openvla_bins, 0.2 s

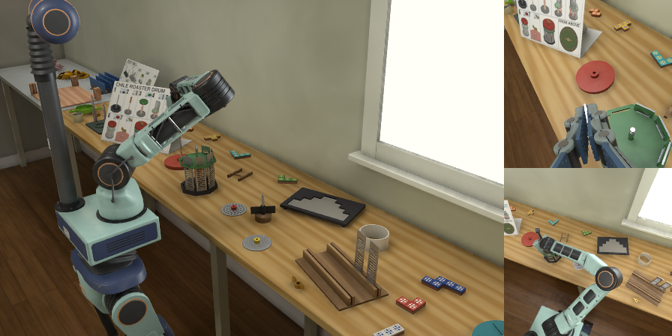R -285 -172 2008, -17 35 92, 96 -13 23, 2. Base. Camera 1809, -2 -91 -42

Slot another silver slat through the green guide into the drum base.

129 135 131 128 128 128 0 128 128 128
